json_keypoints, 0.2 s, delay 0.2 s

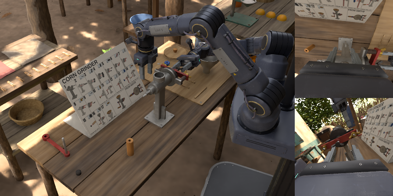R 470 -53 995, 26 97 0, 91 -24 -35, 51. L 567 107 1045, 0 0 -100, -25 -97 0, 43. Base. Camera 93 1148 1856, 32 -70 -64, -91 -41 -1
{"right": {"points": [438.9, -168.8, 995.6, 437.4, -44.2, 1007.8, 501.9, -61.4, 982.9]}, "left": {"points": [567.1, 106.7, 1164.5, 559.5, 75.8, 1044.6, 575.0, 137.3, 1044.5]}, "base": [0.0, 0.0, 0.000]}

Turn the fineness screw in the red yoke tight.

{"right": {"points": [456.4, -172.6, 1021.4, 454.2, -48.0, 1033.6, 519.2, -65.0, 1008.6]}, "left": {"points": [566.8, 106.7, 1164.7, 559.2, 75.8, 1044.8, 574.8, 137.3, 1044.7]}}
